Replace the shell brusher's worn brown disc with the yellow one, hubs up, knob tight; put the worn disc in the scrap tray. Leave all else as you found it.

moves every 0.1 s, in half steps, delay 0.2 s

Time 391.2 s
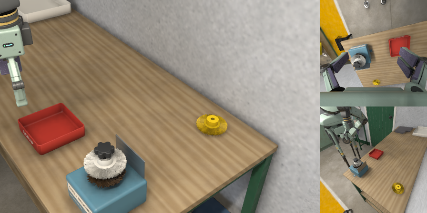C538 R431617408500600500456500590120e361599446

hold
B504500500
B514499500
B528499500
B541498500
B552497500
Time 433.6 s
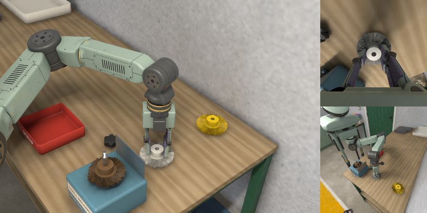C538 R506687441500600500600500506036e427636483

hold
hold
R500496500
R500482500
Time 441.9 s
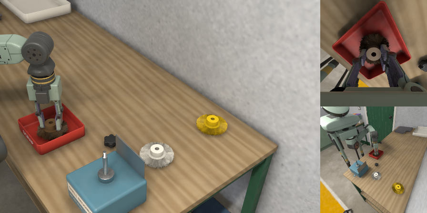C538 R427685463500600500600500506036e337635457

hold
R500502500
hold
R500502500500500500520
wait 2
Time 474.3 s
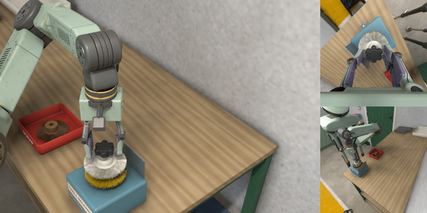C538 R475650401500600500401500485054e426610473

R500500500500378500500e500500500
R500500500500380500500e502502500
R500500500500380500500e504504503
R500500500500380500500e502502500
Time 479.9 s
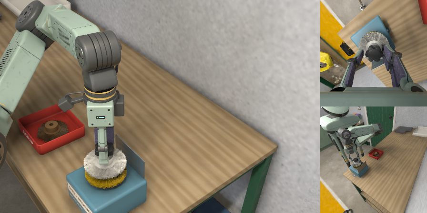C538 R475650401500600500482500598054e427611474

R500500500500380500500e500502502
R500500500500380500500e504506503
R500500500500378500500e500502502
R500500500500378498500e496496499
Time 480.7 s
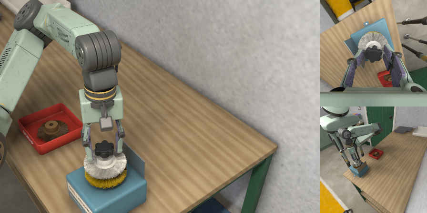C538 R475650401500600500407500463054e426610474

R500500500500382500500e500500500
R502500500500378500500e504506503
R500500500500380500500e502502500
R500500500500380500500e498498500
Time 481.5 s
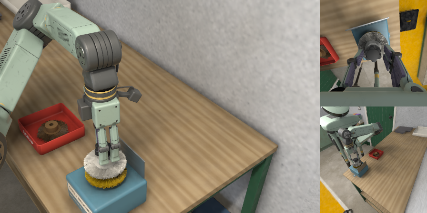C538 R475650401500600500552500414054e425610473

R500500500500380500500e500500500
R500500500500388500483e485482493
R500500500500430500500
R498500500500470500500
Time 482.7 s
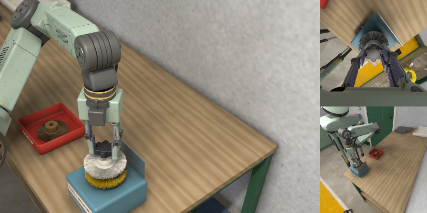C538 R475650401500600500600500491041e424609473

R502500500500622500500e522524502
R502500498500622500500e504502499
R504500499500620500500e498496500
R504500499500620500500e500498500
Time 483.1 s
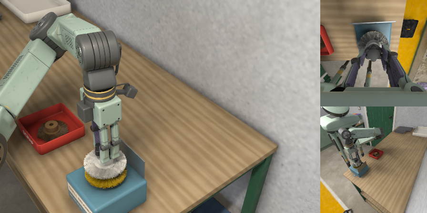C538 R475650401500600500551500414041e434620476

R504500499500620500500e504504501
R505500497498622500500e498498500
R505500497498622500500e498498500
R503500494498622500500e502502500
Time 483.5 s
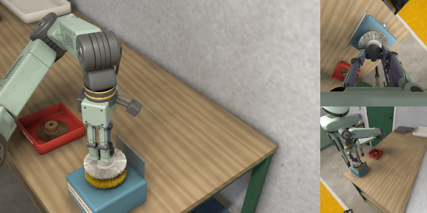C538 R475650402499600501468500405040e434620475

R503500494498624500500e500498500
R503500494498624500500e500498500
R503500494498624500500e504504501
R501500494498622500500e506508501
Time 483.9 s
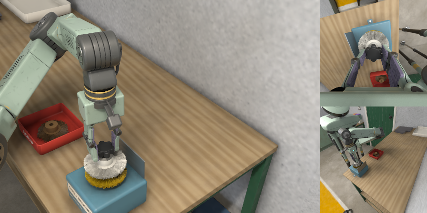C538 R475650402500600501406500465040e434620475

R501500494498622502500e502502500
R501500494498620502500e500498498
R499500494498622502500e500498498
R499500494500622502500e502498498
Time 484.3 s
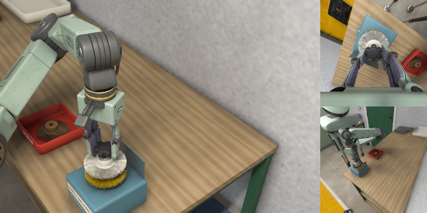C538 R476651402500600501413500549041e434620476

R499500494500620502500e498494500
R499500496500620502500e498496500
R499500496500624500500e500498500
R499500496500614500500e514514500
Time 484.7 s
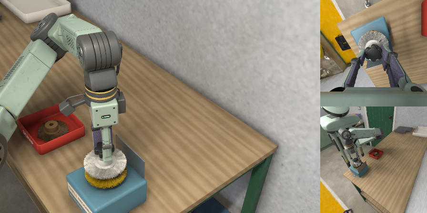C538 R476651402500600500481500598041e434620475

R498500498500572500500
R498500498500530500500
hold
hold
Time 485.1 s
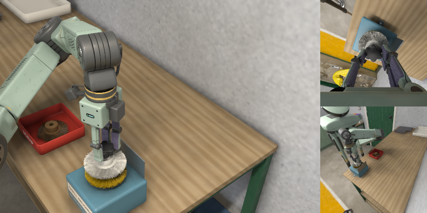C538 R476651401500600500544500590040e436622476

R498500498500498500513
hold
hold
hold
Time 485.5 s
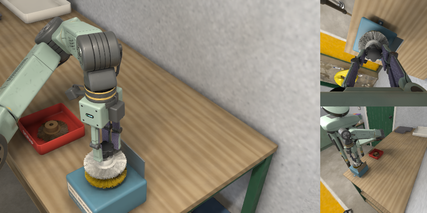C538 R476651401500600500545500589043e437623476

R500500500500492500500
R500500500500452500500
R500500500500408500500e446440495
R500498500500384500500
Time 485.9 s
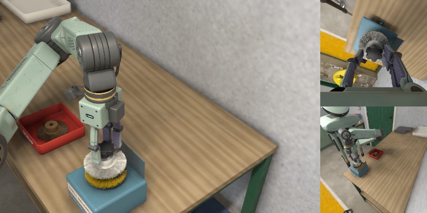C538 R475651401500600500540500592054e436622475

R500498500498382500500e455452490
R500500500498378500500e480482497
R500502502500380500500e498500502
R500500500500380500500e502502500
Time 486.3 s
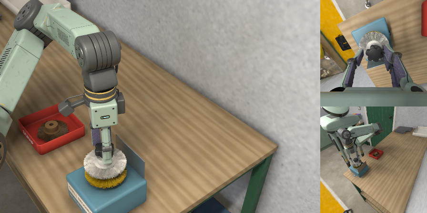C538 R475650401500600500460500592054e426610473

R500500500500382500500e502504502
R500500500500380500500e502504502
R500500500500380500500e500502502
R500500500500382500500e498498500
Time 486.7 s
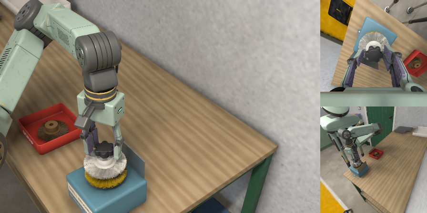C538 R475651401500600500404500528054e426610473

R500500500500382500500e500502502
R500500500500380500500e502502502
R500500500500380500500e498498500
R500500500500380500500e500502500
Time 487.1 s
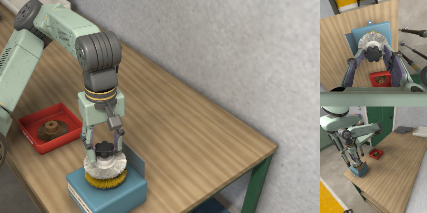C538 R475651401500600500417500445054e426610474

R500500500500380500500e500502500
R500500500500378500500e504506503
R500500500500378500500e502502500
R500500500500378500500e498498500
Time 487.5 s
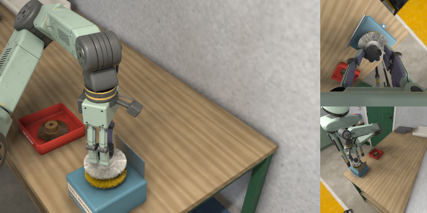C538 R475651401500600500488500401054e426611474

R500500500500380500500e500500500
R500500500500380500500e500500500
R500500500500378500500e496496497
R500500500500378500500e489486496
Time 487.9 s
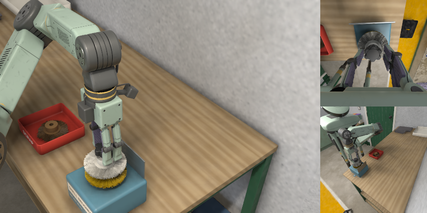C538 R475651401500600500569500427054e426611474

R500500500500388500483e481476493
R500500500500426500500e485482493
R500500500500472500500
hold
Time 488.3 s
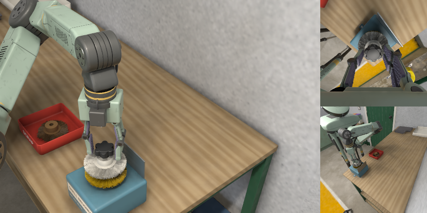C538 R476651401500600500600500493053e424608473

hold
hold
R500500500500508500495
R500500500500548500500
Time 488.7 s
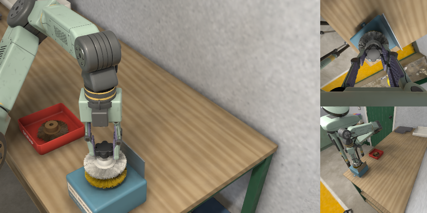C538 R475651401500600500600500506041e423607472

R500500500500592500500e554560518
R502500500500618500500
R502500500500620500500e547552508
R502500500500622500500e522524502
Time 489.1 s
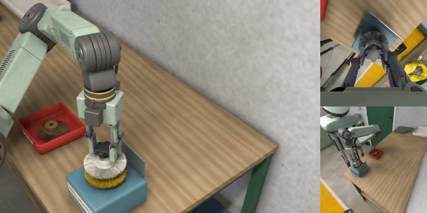C538 R475651401500600500593500463041e428613474

R502500498500620500500e502500498
R504500499500622500500e500498498
R504500499500622500500e502500498
R504500499500622500500e498496500
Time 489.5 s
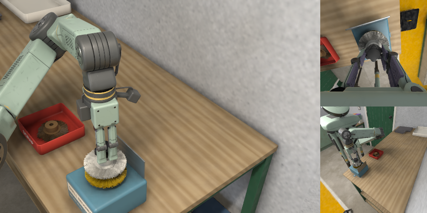C538 R475651401500600500541500409041e434620476

R505500497500622500500e498496502
R505500497498620498500e502500498
R505500495498624500500e508506499
R503500494498622500500e500498498
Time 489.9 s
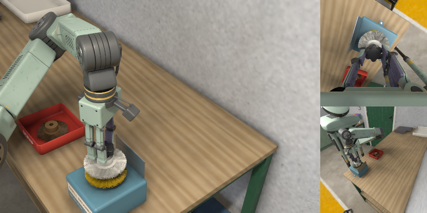C538 R475651402499600500458500409040e434620476

R503500494498620500500e500500500
R503500494498624500500e504504501
R501500494498624500500e500500500
R501500494498624502500e498496500
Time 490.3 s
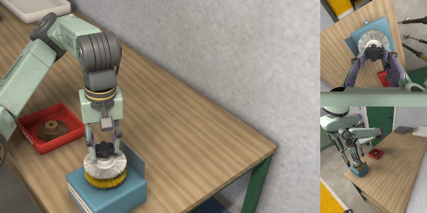C538 R475651402500600501401500485040e434620476

R501500494498622502500e502500498
R499500494498620502500e506504499
R499500494500622502500e504500499
R499500494500622502500e500496498
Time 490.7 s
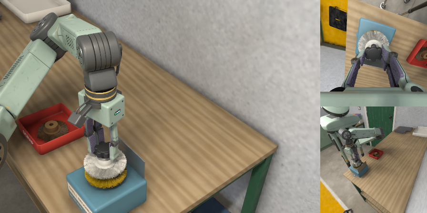C538 R476651402500600501425500567041e434620476

R499500496500620502500e498496498
R497500495500622502500e500498500
R497500495500614500500e506506501
R496500497500572500500e504502499
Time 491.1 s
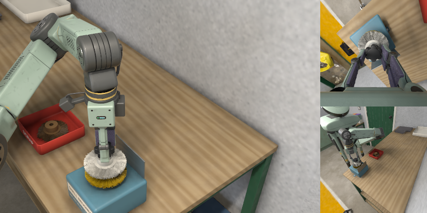C538 R476651402500600500503500600041e434620476

R498500498500530502500
hold
hold
R498500498500500500513
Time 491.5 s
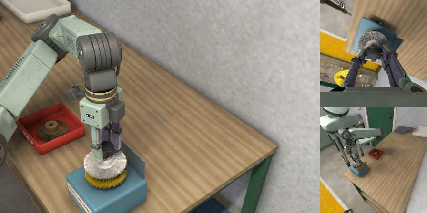C538 R476651401500600500545500589041e435621476

hold
hold
hold
hold
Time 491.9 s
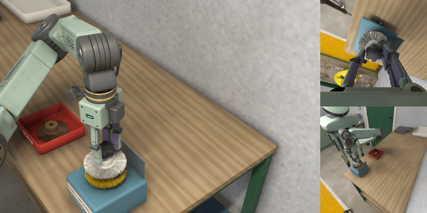C538 R476651401500600500545500589049e435621476

hold
R500498500500492500500
R500498500500454500500
R500500500500412500500e448442493
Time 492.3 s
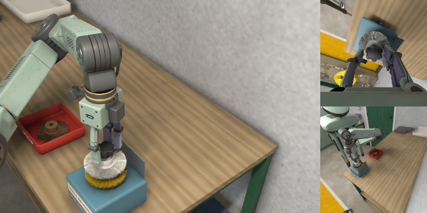C538 R476651401500600500544500590054e435621475

R498500502500390500500e449444491
R498500502500386500500e467464492
R500500500498384500500e486488498
R502500500500382500500e498500500
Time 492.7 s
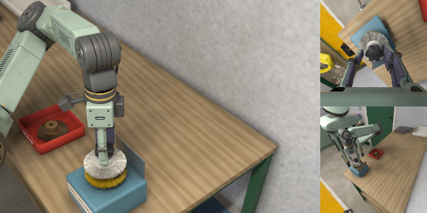C538 R475651401500600500484500599054e427612474

R500500500500386500500e504506501
R500500500500386500500e500502502
R500500500500384500500e496498501
R500500500500384500500e498498500
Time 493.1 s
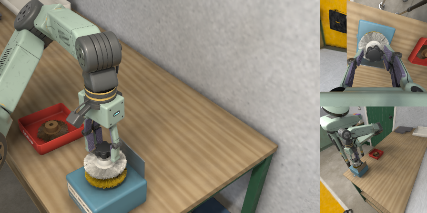C538 R475651401500600500416500554054e426611474

R500500500500386500500e504504503
R500500500500384500500e506506503
R500500500500384500500e498500500
R500500500500384500500e496498499
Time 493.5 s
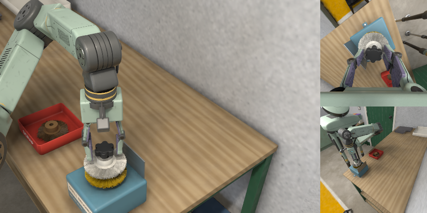C538 R475651401500600500404500473054e426610474

R500500500500384500500e502502500
R500500500500382500500e506506503
R500500500500386500500e496496499
R500500500500384500500e494494497
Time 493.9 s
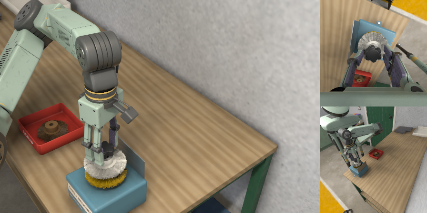C538 R475651401500600500456500410054e426611474

R500500500500384500500e500500500
R500500500500390500476e502502500
R500500500500432500500
Re498498498
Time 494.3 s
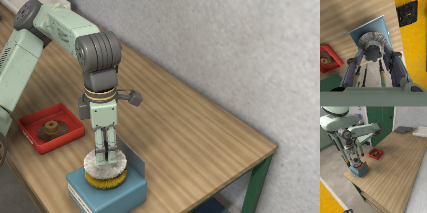C538 R475651401500600500527500404054e426610474

R500500500500496500500
hold
hold
R500500498500508500500
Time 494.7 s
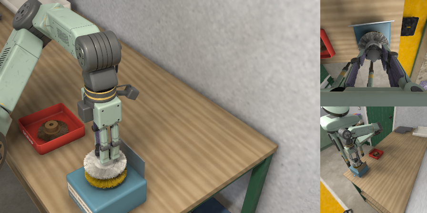C538 R475651401500600500555500417041e425610474

R501500496500548500500
R501500496500592500500
R501500496500616500500e557562510
R501500496500622500500e530530503
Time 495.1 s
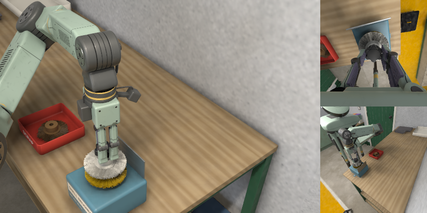C538 R475651402500600500537500407040e427612474

R501500496500620500500e508506499
R501500496500620500500e504502499
R501500496500620500500e506504499
R501500496500620500500e506504499
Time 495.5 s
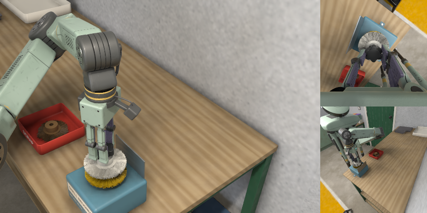C538 R475651402500600500453500411040e433620476

R501500496500620500500e502498498
R501500496500622500500e500496498
R501500496500622500500e500496498
R501500496500620500500e502498498
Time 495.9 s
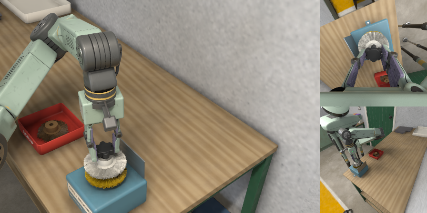C538 R475651402500600500403500476040e434620476

R501500496500620500500e502500498
R501500496500620500500e502500498
R501500496500622500500e498494498
R501500496500620500500e498494498
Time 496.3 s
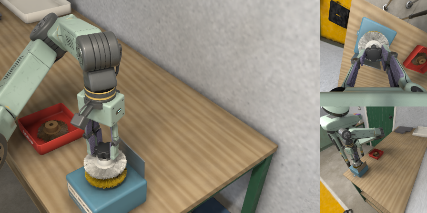C538 R475651402500600500418500558040e434620476

R501500496500620500500e502498498
R501500496500618500500e508506499
R501500496500606500500e506502499
R501500496500586500500e511508498
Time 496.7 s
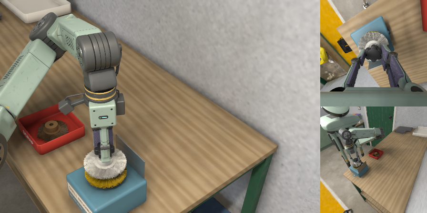C538 R475651402500600500490500599040e434620476

R501500496500568500500e502498498
R501500496500554500500e500498498
R501500496500542500500
R501500496500532500500
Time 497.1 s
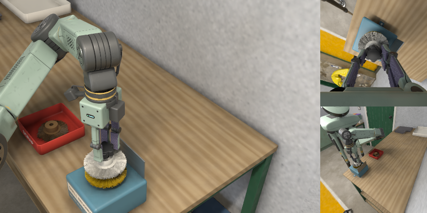C538 R475651402500600500544500590040e435621476

R501500496500522500500
hold
hold
R500500500500500500500
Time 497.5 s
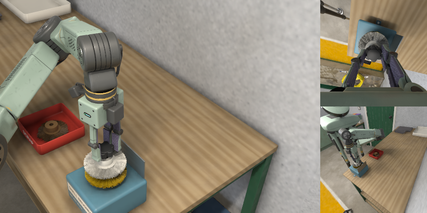C538 R475651401500600500557500582040e436622476

hold
hold
hold
R500500498500500500520
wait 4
